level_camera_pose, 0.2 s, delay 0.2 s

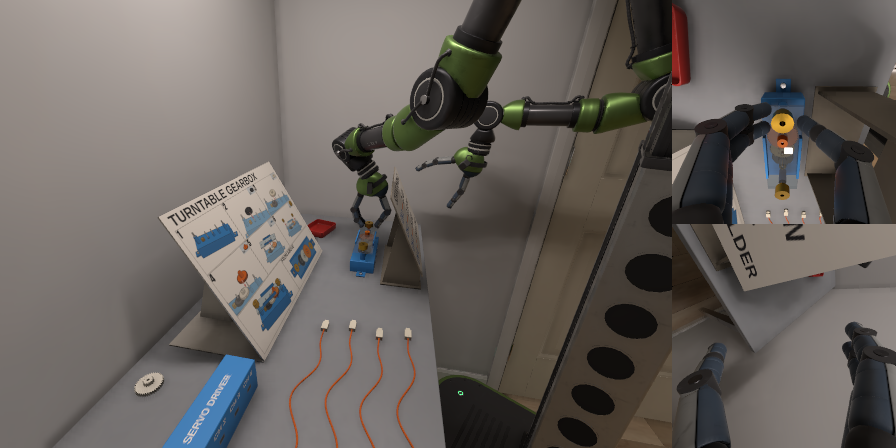R 311 261 921, -63 71 31, -63 -71 32, 126, tips 0 -75 146, 12 74 147, -12 74 147. L 105 358 854, -1 100 1, 96 1 -29, 28, tips 0 23 145, 12 -22 147, -12 -22 147. Base. Camera 443, 0 39 92, 100 -1 0
R578565480437571531437429532126t500500500i500500500m500500500 L526590463499600501596501471028t500500500i500500500m500500500 B500500500

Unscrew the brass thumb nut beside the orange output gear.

L526589463500600500578500438029
